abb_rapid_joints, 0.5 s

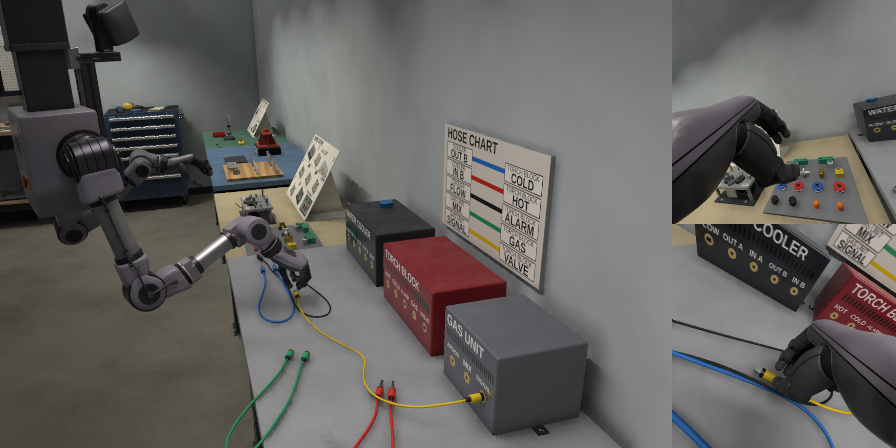R joints 5 9 109 0 -78 28, 506 -328 49, 6 13 -99, 92 -40 0, 9, tips 15 35 124, 21 59 125, 5 58 125, -11 40 66, -27 37 59. L joints -5 22 140 18 -55 30, 492 260 259, 58 -35 -74, -81 -12 -58, 41, tips 15 -19 124, 23 -75 125, 5 -74 125, -13 -75 122, -34 -75 109. Torso joints 504. Base. Camera -213 -1614 726, 53 78 -32, 82 -57 -3
T_ROB_R: MoveAbsJ [5.1,8.6,109.3,-0.4,-77.6,28.1], vmax, fine, tool0;
T_ROB_R: g_MoveTo 8.6;
T_ROB_R: Set_thumb [15.5,34.9,123.7];
T_ROB_R: Set_index [21.5,58.6,125.1];
T_ROB_R: Set_middle [5.0,58.5,124.7];
T_ROB_R: Set_ring [-11.3,40.2,65.6];
T_ROB_R: Set_little [-27.0,37.5,59.1];
T_ROB_L: MoveAbsJ [-5.0,21.6,140.0,17.7,-55.2,29.9], vmax, fine, tool0;
T_ROB_L: g_MoveTo 40.6;
T_ROB_L: Set_thumb [14.8,-19.0,124.3];
T_ROB_L: Set_index [23.0,-74.7,125.3];
T_ROB_L: Set_middle [5.0,-74.4,125.4];
T_ROB_L: Set_ring [-13.3,-74.7,121.8];
T_ROB_L: Set_little [-34.0,-75.2,109.2];
Set_torso [504.5];
Set_base [0.0,0.0,0.0];

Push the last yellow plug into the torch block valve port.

T_ROB_R: MoveAbsJ [3.8,6.0,105.4,-4.0,-70.3,27.6], vmax, fine, tool0;
T_ROB_R: g_MoveTo 9.5;
T_ROB_R: Set_thumb [14.8,34.0,124.2];
T_ROB_R: Set_index [21.3,59.1,124.8];
T_ROB_R: Set_middle [5.0,59.4,125.3];
T_ROB_R: Set_ring [-11.3,40.2,66.5];
T_ROB_R: Set_little [-27.0,37.5,60.0];
T_ROB_L: MoveAbsJ [-5.2,22.0,140.1,17.7,-55.0,30.2], vmax, fine, tool0;
T_ROB_L: g_MoveTo 40.9;
T_ROB_L: Set_thumb [15.5,-19.1,124.0];
T_ROB_L: Set_index [23.2,-74.1,125.8];
T_ROB_L: Set_middle [5.0,-74.8,125.9];
T_ROB_L: Set_ring [-13.6,-74.5,121.8];
T_ROB_L: Set_little [-34.3,-74.9,109.2];
Set_base [0.0,-0.1,0.0];
